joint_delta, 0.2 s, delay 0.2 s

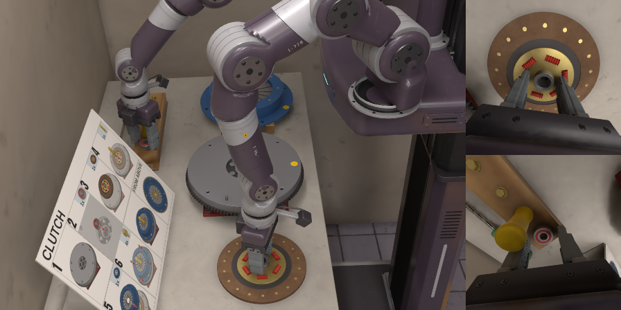R joints -10 85 5 47 0 43 -50, 581 -96 66, 0 0 -100, -86 50 0, 48. L joints 19 49 52 91 0 -12 -38, 298 269 29, 0 0 -100, 33 94 0, 46. Torso joints 860. Base. Camera 298 1097 1023, 4 -76 -65, -100 0 -6

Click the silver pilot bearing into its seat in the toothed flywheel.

R500502498498499504500473 L502502499498496502503454 B500500500
